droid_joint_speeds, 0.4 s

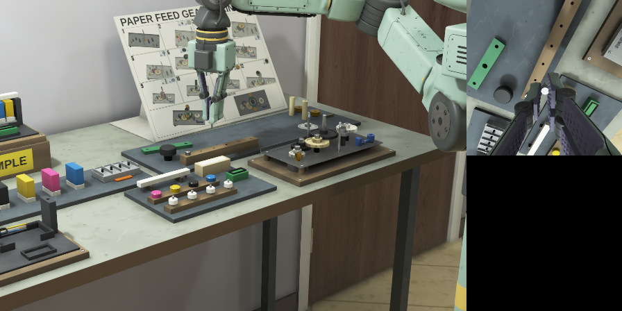R joints 27 112 -83 94 -67 95 135, 694 204 111, 0 1 -100, -91 -42 0, 8. Torso joints 552. Base. Camera -505 1156 570, 72 -61 -34, -64 -77 1

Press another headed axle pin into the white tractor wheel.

[0.64, -0.02, 0.30, 0.54, 0.10, 0.07, -0.10, 1.00, 0.000, 0.000, 0.000, 0.000]
